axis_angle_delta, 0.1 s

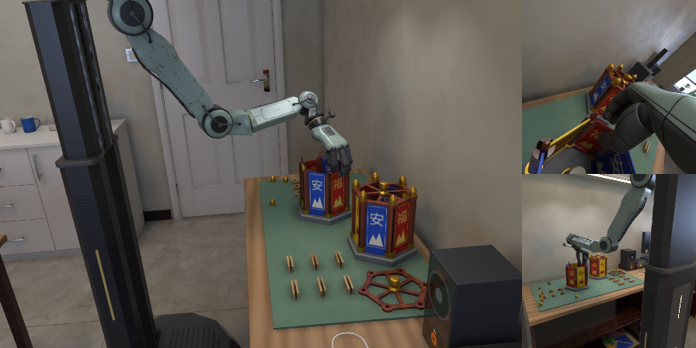R 691 69 200, 7 -6 -100, 44 -89 9, 28, tips 19 33 149, 31 80 150, 8 80 150, -14 48 79. Base. Camera 394 -1309 774, 2 93 -38, 100 -5 -7

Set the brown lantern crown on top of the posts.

position: 0.0 -0.1 3.0; rotation: -0.29 0.86 -0.43 0.1; gripper: 4.0; thumb: 0.0 -0.6 0.0; index: 0.0 0.5 0.0; middle: 0.0 0.6 0.0; ring: 0.0 0.0 0.0
base: 0.0 0.0 0.0
